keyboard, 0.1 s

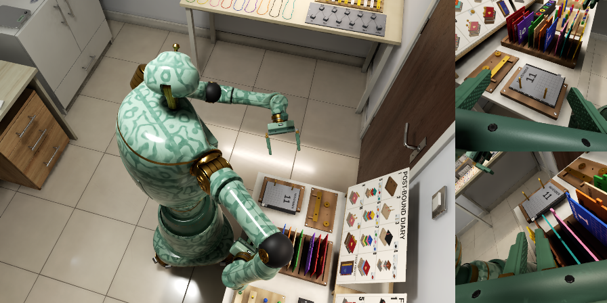R 81 1326 424, 35 46 81, 79 31 -52, 13. L 221 1321 795, 13 45 -88, -98 18 -5, 110. Base. Camera 1521, -1 86 51, 100 2 0

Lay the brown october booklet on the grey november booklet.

R> a4 f10 s16 k4 q4 l2
